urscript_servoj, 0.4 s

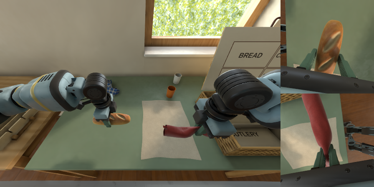R joints 108 56 -73 138 95 -100 -8, 341 -217 182, 0 0 -100, -100 0 0, 10. L joints 108 40 -86 118 85 -92 -12, 426 148 119, 0 0 -100, 100 1 0, 57. Torso joints 420. Base. Head 0 45. Camera 189 0 530, 71 0 -70, 0 -100 0
servoj([1.8801, 0.9730, -1.2785, 2.4082, 1.6608, -1.7530, -0.1382]) # right
rq_move(232) # right
servoj([1.8902, 0.6924, -1.5083, 2.0588, 1.4800, -1.6062, -0.2029]) # left
rq_move(123) # left
set_torso([0.420])
set_base([0.000, 0.000, 0.0000])
set_head([0.0016, 0.7817])

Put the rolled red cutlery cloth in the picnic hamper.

servoj([1.8803, 0.9721, -1.2784, 2.4066, 1.6613, -1.7531, -0.1387]) # right
rq_move(237) # right
servoj([1.8900, 0.6927, -1.5080, 2.0576, 1.4805, -1.6059, -0.2045]) # left
rq_move(126) # left
set_base([-0.001, -0.007, -0.0011])
set_head([0.0016, 0.7836])
